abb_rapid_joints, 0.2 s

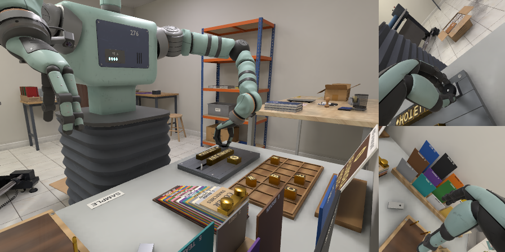R joints 22 94 -23 138 76 -74 84, 381 -314 247, 0 0 -100, 100 0 0, 81, tips 13 -10 103, 18 89 104, 3 90 105. L joints 67 69 -106 104 -91 78 25, 269 310 35, 0 0 -100, 98 21 0, 15, tips 16 -24 104, 22 -53 105, 6 -51 104. Torso joints 319. Base. Camera 713 -420 303, -64 74 -22, 76 65 0
T_ROB_R: MoveAbsJ [21.8,94.0,-23.3,138.4,76.5,-73.8,84.0], vmax, fine, tool0;
T_ROB_R: g_MoveTo 80.6;
T_ROB_R: Set_thumb [12.7,-10.4,103.3];
T_ROB_R: Set_index [17.8,89.1,104.3];
T_ROB_R: Set_middle [3.4,89.7,105.3];
T_ROB_L: MoveAbsJ [66.9,68.8,-105.6,104.4,-91.3,78.0,24.7], vmax, fine, tool0;
T_ROB_L: g_MoveTo 14.8;
T_ROB_L: Set_thumb [16.1,-24.4,103.8];
T_ROB_L: Set_index [21.8,-53.1,105.0];
T_ROB_L: Set_middle [6.0,-50.6,104.3];
Set_torso [319.2];
Set_base [0.0,0.0,0.0];

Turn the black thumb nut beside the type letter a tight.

T_ROB_R: MoveAbsJ [22.2,93.8,-23.4,138.6,76.6,-74.4,84.4], vmax, fine, tool0;
T_ROB_R: Set_thumb [12.6,-10.3,103.3];
T_ROB_R: Set_index [17.8,89.0,104.3];
T_ROB_R: Set_middle [3.4,89.6,105.3];
T_ROB_L: MoveAbsJ [68.4,67.6,-107.3,104.7,-94.2,80.0,20.9], vmax, fine, tool0;
T_ROB_L: g_MoveTo 0.5;
T_ROB_L: Set_thumb [15.9,-60.4,83.8];
T_ROB_L: Set_index [16.7,-32.2,96.0];
T_ROB_L: Set_middle [4.1,-35.4,95.9];
Set_base [-0.1,0.1,0.0];
